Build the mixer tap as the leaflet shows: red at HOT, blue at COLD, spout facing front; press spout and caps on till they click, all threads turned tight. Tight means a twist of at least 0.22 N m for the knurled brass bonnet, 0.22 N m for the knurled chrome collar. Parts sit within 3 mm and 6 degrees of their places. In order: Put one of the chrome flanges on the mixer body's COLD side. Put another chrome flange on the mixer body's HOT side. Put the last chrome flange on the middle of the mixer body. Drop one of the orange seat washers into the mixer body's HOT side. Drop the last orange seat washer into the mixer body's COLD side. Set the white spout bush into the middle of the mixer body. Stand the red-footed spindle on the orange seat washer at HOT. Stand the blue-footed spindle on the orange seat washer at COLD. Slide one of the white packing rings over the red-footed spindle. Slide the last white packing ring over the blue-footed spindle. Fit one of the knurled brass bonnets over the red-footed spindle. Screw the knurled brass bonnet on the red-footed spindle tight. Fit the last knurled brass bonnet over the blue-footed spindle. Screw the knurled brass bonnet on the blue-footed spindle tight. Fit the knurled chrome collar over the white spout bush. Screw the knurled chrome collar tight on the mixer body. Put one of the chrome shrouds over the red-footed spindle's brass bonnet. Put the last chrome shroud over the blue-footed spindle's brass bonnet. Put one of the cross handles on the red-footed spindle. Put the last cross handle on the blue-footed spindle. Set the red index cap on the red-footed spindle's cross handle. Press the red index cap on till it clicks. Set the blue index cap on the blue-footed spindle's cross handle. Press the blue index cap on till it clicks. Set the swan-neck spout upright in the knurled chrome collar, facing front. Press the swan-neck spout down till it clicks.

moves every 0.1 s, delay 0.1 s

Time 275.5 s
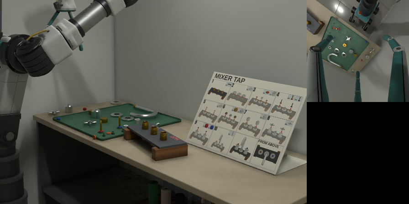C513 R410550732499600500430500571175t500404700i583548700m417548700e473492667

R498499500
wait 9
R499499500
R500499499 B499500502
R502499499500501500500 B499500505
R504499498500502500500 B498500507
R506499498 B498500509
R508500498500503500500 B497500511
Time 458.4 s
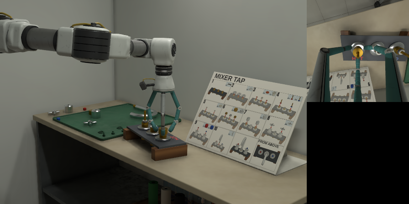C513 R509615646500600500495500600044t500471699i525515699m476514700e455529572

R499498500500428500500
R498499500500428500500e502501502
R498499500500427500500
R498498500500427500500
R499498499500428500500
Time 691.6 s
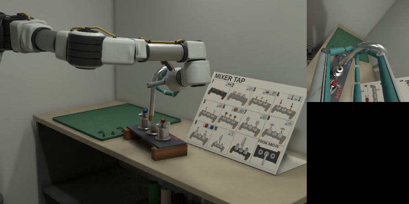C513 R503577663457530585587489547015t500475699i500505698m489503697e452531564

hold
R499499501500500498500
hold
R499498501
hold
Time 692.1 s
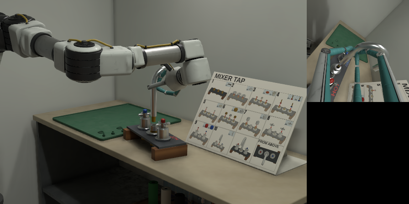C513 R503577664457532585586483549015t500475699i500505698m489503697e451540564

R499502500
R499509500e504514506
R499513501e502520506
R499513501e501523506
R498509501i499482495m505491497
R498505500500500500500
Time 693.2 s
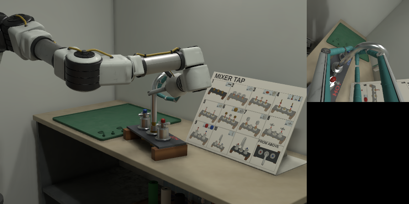C513 R503583664457531585586484549015t500475699i500505698m489503697e450546564

R498510500
R499505500
hold
hold
hold
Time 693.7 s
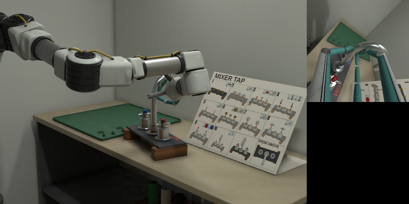C513 R503586664457531585586484549015t500475699i501505698m489503697e451547565

Rt500512497i498493498m503495499
Rt500499500i499500500m500499500
Ri501500500m499500500
Rt500498500i502500500m498500500
Rt500499500i503500500m497501500
Rt500498500i503500500m497501500
Rt500492500i514504500m490506501
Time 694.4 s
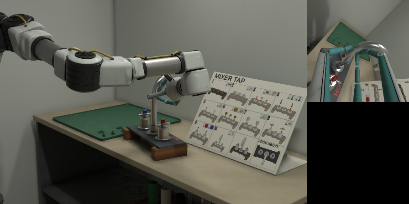C513 R503586664457531585586484549019t500472699i502507698m488505697e451547565

Rt500493500i523508501m490507502
Rt500497500i526509500m492507502
Rt500502500i521507500
R498500501t500504500i515504500
R498501501t500504500i512502501
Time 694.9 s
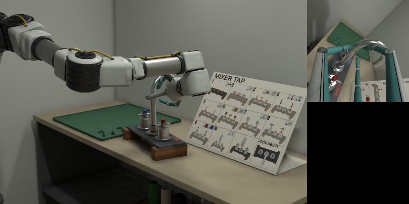C513 R503586664458531585586484549047t500466699i525516698m476513699e451547565

R499501498t500504500i510500501
R502499493i508499502
R505495486i506500501m502499500
R510491477t500508498i491495499m511494497
R512489473t500514496i479489495m519490494
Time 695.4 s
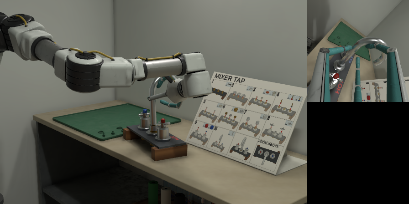C513 R504587662457531585586484549049t500471699i532517699m476513699e451547565

R512489472t500517495i475487494m519489493
R509491479t500492502i502502502m488507503
R505495488
hold
Rt500497501
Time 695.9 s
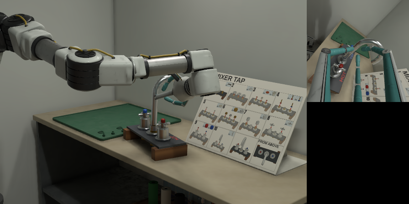C513 R509584652458531585586484549026t500478697i517510697m485508697e451546565

hold
hold
R499497500
R499492500e505493504
R499485500e506484504
R498477501e506474503
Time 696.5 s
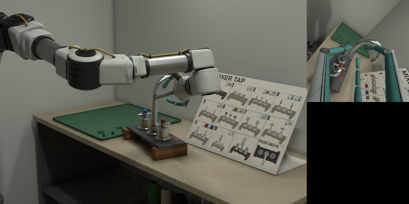C513 R509582651458531585586484549044t500471699i524514699m475514699e452546565

R498470501e506469503
R498465501e506466502
R499467501e506469503
R499469500e506470503
R499474501e506474504
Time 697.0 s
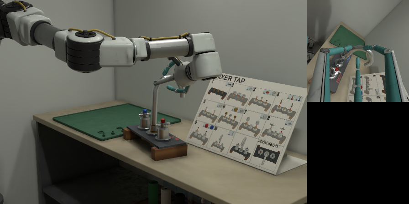C513 R509570652457532585586483549044t500471699i524514699m475514699e452533564

R499476500e505475504
R498474501e505474504
R498473501e505472504
R498473501e506472505
R498472501e506471505
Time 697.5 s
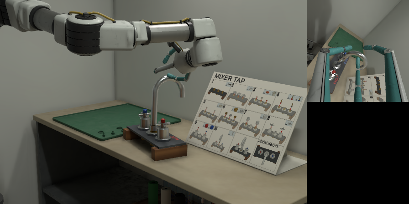C513 R509559651458531585586483549044t500471699i524514699m475514699e452521564

R499471501e506470505
R499471501e506470505
R498474501e506471505
R498479501e507473506
R498486501e507479506
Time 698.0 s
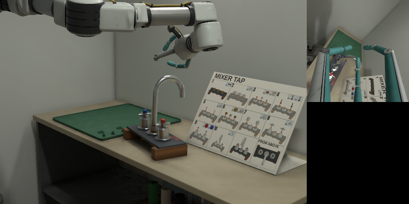C513 R509548651458531585586484549044t500471699i524514699m475514699e452509564

hold
R499496501
hold
hold
hold
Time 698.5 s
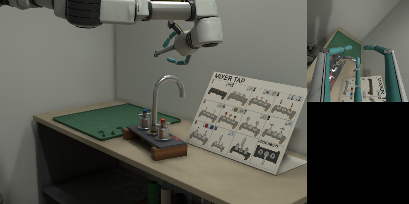C513 R509546651457531585586483549044t500471699i524514699m475514699e453503564

hold
R499510499489504505500e503502503
R500522496477508510500e502493501
R501530495464515515500e502480499
R501533495457520516500
R501533496454525516500
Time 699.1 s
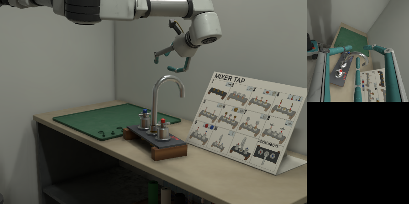C513 R510554650461548578591506541044t500471699i524514699m475514699e452501563

R500533497454528514500
R500532498459529511500
R501527501465527508500
R501510510472525506500
R500490520475525504500
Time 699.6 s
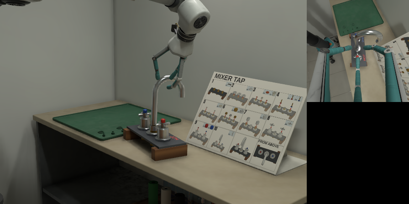C513 R512569647473580553594534496044t500471699i524514699m475514699e454483564

R499477530474530503500
R498473536471536502500
R498477540469543500500
R498482542469546497500
R499487540473543495500
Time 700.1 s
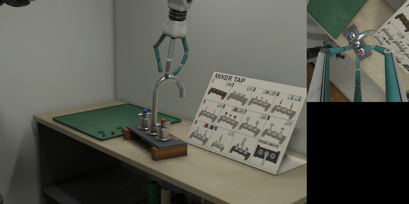C513 R513563657489597523574523437044t500471699i524514699m475514699e460470573

R499489537478536493500
R499492525486524495500
hold
hold
R498498499500501499500
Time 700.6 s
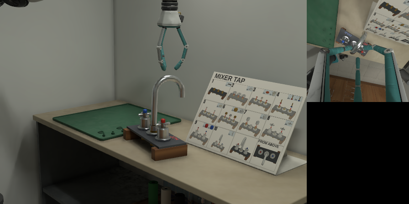C513 R514561668500600500544500410044t500471699i524514699m475514699e470472587

hold
R498499500
hold
R500502500500502500500
R503509500500505500500
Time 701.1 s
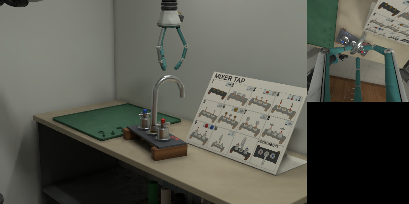C513 R514561668500600500544500410044t500471699i524514699m475514699e470472587

R505516501500507500500
R505520501500506500500
R503520501
R501520500
R499517500
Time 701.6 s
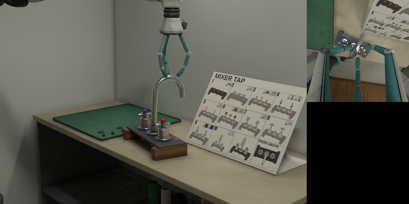C513 R516567668500600500537500407044t500471699i524514699m475514699e472474589

R498510499
hold
hold
hold
hold
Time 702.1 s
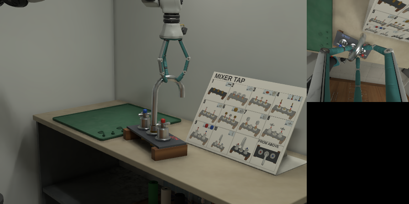C513 R516572668500600500537500407044t500471699i524514699m475514699e472475590

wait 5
Rt500505500i496498500m503498500
hold
Rt500505500m503498500
Rt500505500i497498500m503498500
Rt500505500i497498500m503498500
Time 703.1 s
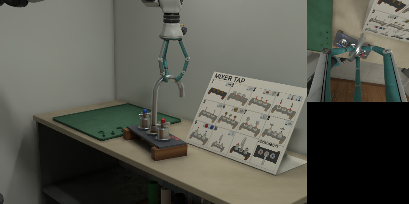C513 R516572668500600500537500407035t500477699i520512699m478512699e472475590

Rt500505500i497498500m503498500
Rt500499500i501500500m503498500
Rm504498500
hold
Rm504498500
Rm504497500
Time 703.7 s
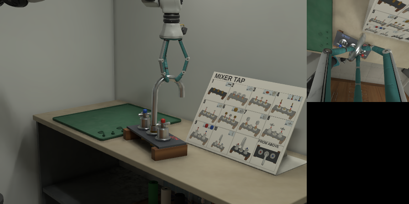C513 R516572668500600500537500407031t500477700i520512699m483511699e472475590

hold
Rm504497500
Rm504497500
Rm505496500
Rm505496499
Rm506496499
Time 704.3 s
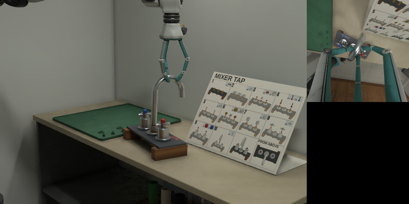C513 R516572668500600500537500407028t500477700i520512699m488508700e472475590

Rm506496499
Rm505495499
Rm505495499
Rm506495499
Rm506495499
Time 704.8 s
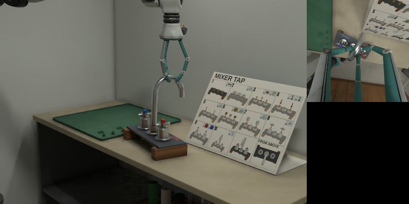C513 R516572668500600500537500407025t500476700i520512699m492506701e472475590

Rt500507498i494496498m507494496
Rt500513496i487492496m513490493
Rt500518494i482489493m519487489
Ri486492495
Rm515486491
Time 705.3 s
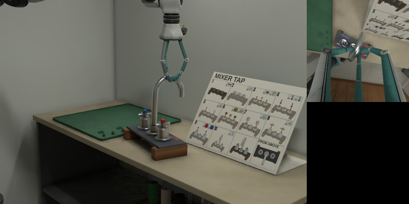C513 R516572668500600500537500407014t500478699i510507697m498506699e472475590

Rt500516496
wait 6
R498497499500498500500t500516495i492492497m514485492
R497497500500494500500
R497497500500492500500
R497497501500493500500
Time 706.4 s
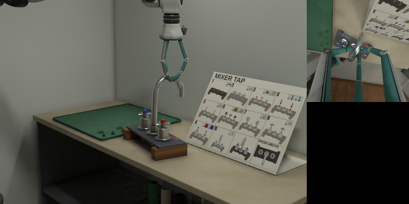C513 R516572668500600500538500408013t500479699i509507697m499506698e472475590

Ri491492496m515486492
hold
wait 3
Rt500514496i493493497m512487493
Rt500507498i501498500m499495497
Rt500498500i511504502m484504500
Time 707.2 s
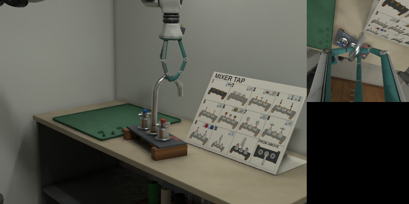C513 R516572668500600500545500411013t500479699i509507697m499506699e472475590

Rt500494501i515506503m478507501
Rt500494501i515505503m478507502
R498498499i508503501
Rt500499500i502501500m497502500
Ri499500500m501500500
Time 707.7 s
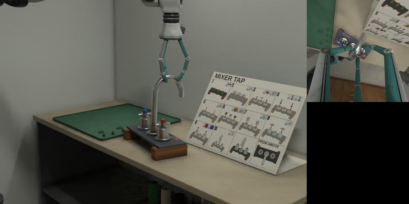C513 R516571668500600500545500411044t500472700i525514700m475514700e472475590

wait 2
Rm501500500
hold
R498497499
R498493499
R498487499
R498480500
R498477500
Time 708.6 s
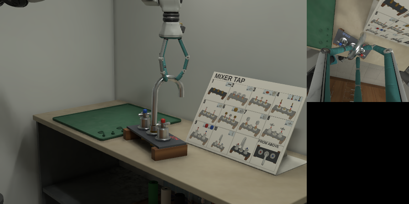C513 R516570668500600500545500411042t500472700i524514700m476514700e472474590

R499477500
R499482499
R499488500
hold
hold
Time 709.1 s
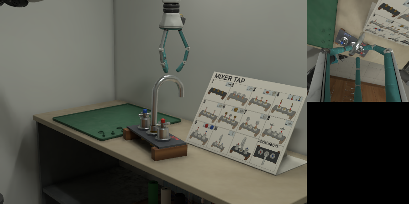C513 R516562668500600500545500411042t500472700i524514700m476514700e471473589

hold
Rt500503500i497499500m503498500
Rt500508500i493496500m507496500
Rt500513500i489494500m511493500
Rt500513500i489493500m511493500
Rt500504498i495497498m505497498
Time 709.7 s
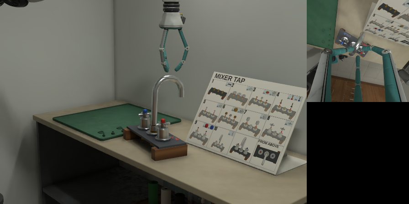C513 R516562668500600500545500411026t500481700i517510700m483510700e471473589

Rt500517494i479488491m521488491
Rt500503500i497498500m503499500
Rt500512496i486492494m515492494
Rt500496502i504503502m496503502
Rt500498501i501501501m499501501
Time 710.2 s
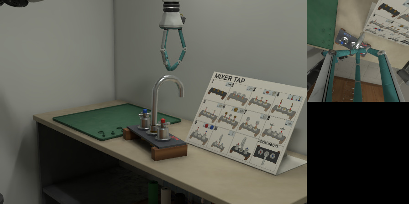C513 R516562668500600500545500411000t500494697i505502697m496502697e471473589

Rt500500501i499499501m501499501
Rt500501500i499499500m502499500
Rt500512496i485492494m515492494
Rt500498501i502502501m497502501
hold
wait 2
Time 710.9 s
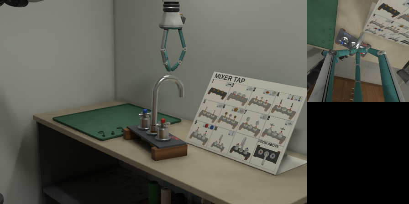C513 R516562668500600500545500411004t500491699i507504699m492504699e471473589

R498504502500502500500
R499510505500503500500
R499514506
R499512504
R497507500
R494502496
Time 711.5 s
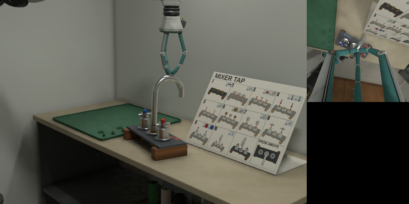C513 R516566670499600500542500409005t500491699i508505699m492504699e472475591

R492500495500499500500
R491500494500498500500
R491505495m496502502
R491511496e499501498
R491518496m495502503e500504499
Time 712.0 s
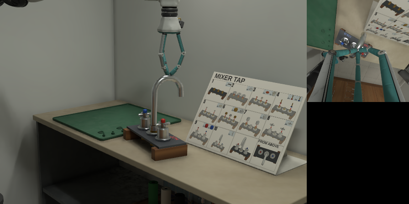C513 R514566669500600500544500410005t500490699i509504699m494504698e471473589

R491523496i498501501
R492524496t500504499i495500500m498499502
Rt500508497i490497498m503497499
hold
hold
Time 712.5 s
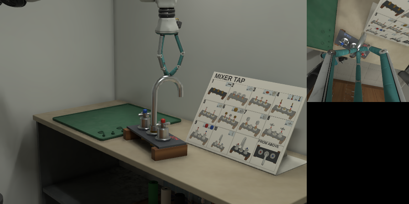C513 R513567669503600502544500410006t500489699i513504698m498503696e470473588

hold
R496511497
R498501498t500504499i492499500m498499502
R499492500t500496500i500503501m490503503
R500483500t500490501i505507502m484507503
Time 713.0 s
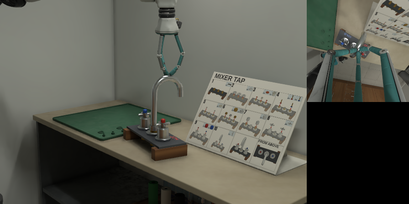C513 R513567668502600501544500410006t500489699i513504698m498503696e470473588

R499475501t500488501i509507502m485508503
R498472500500500500500t500493500i506504501m492505501
R497477500t500498500
R497485500
R498492500
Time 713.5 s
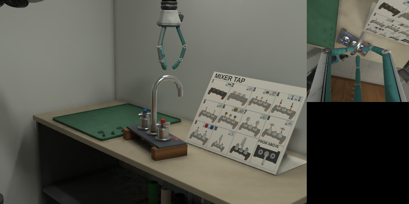C513 R514559668500600500544500410030t500478699i518511699m481511700e470472587

hold
hold
hold
R486496497t500495500i505503500m495503500
R473494493t500491500i509505500m492505500
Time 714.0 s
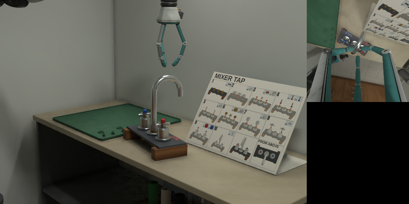C513 R514557668500600500544500410031t500478700i518511699m481511700e470472587

R459491489t500492500
R453490487m496502500e482484478
R454491487e483488480
R461492490
R474495493
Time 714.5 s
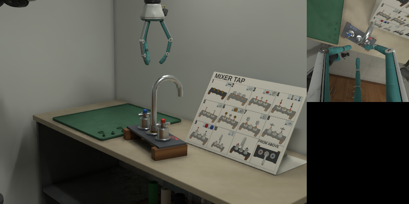C513 R498554664500600500544500410050t500469700i527516699m473516700e464467580

hold
hold
R498499500
hold
hold
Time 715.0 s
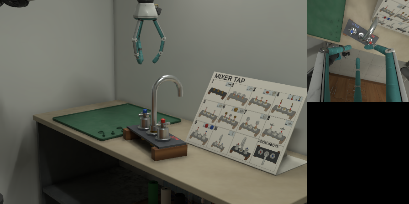C513 R493554663500600500544500410050t500469700i527516699m473516700e461465577

hold
hold
hold
hold
hold
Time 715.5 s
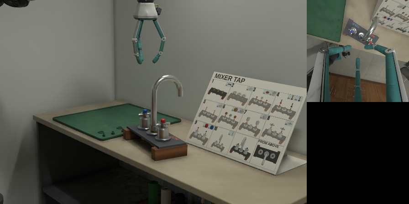C513 R493554663500600500544500410050t500469700i527516699m473516700e462465578

hold
hold
hold
hold
hold
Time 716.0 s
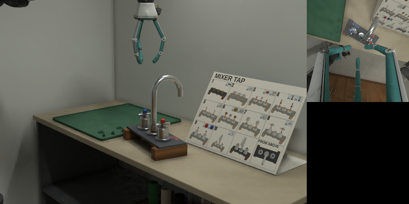C513 R493554663500600500544500410050t500469700i527516699m473516700e462465578

done
